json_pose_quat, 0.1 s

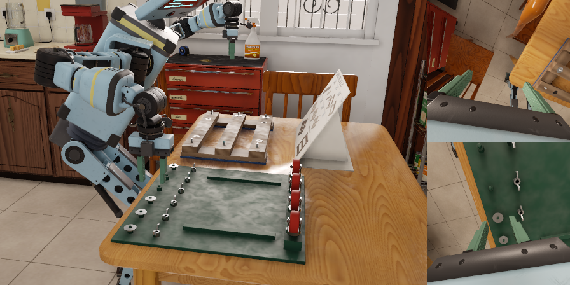R 179 -659 840, 0 1 -100, 98 -20 0, 46. L 448 377 1020, 1 0 -100, 0 -100 0, 110. Base. Camera 311 -1791 1338, 3 94 -33, 100 -2 2
{"right": {"position": [0.179, -0.659, 0.840], "rotation": [0.002, -0.773, -0.634, -0.003], "gripper": 0.046}, "left": {"position": [0.448, 0.377, 1.020], "rotation": [0.001, -1.000, 0.000, -0.003], "gripper": 0.110}, "base": [0.000, 0.000, 0.000]}

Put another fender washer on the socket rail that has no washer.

{"right": {"position": [0.174, -0.667, 0.820], "rotation": [0.000, -0.773, -0.635, -0.001]}, "left": {"position": [0.449, 0.377, 1.019]}}
